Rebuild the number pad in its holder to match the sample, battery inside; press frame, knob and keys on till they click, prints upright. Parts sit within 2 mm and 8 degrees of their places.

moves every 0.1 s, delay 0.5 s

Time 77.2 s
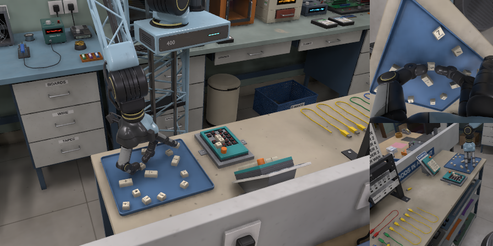C533 R468667451505600507560491580014t500480658i530622659m500518660r470622659e434512519

Ri500499500r500499500
R500497500m500498499
R501493501500501500500
R507484504500507500500
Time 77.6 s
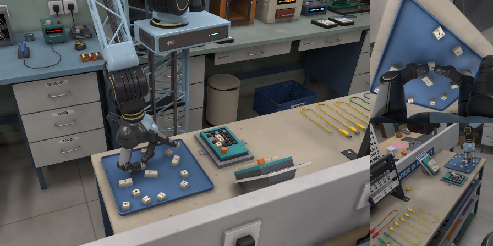C533 R468667451505600507560491580010t500482659i530621660m500515661r470621660e434512518

R516477508500515500500
R530475515500527500500
R541479520500537500500
R546485523500543500500
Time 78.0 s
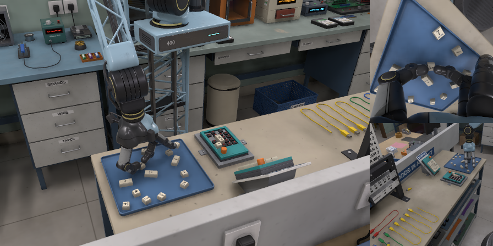C533 R468666451505600507560491580010t500481658i530615665m500515660r470615665e434512519

R547489524500544500500
R546492524500542500500
R544494522500540500500
R540496520500538499500
